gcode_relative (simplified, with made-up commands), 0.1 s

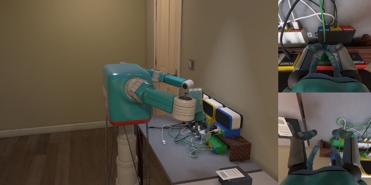R 348 -331 215, 16 2 -99, 62 78 12, 55, tips 0 -34 123, 34 0 123, 0 34 123, -34 0 123. L 523 182 129, 14 0 -99, -68 73 -10, 4, tips 0 6 120, 6 0 121, 0 -11 122, -12 0 122. Base. Camera -275 -1568 816, 22 94 -27, 97 -23 -1

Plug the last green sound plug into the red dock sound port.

T2 G91 G1 X3.7 Y0.3 Z-0.2 A0.1 B-0.5 C0.0 S0.0
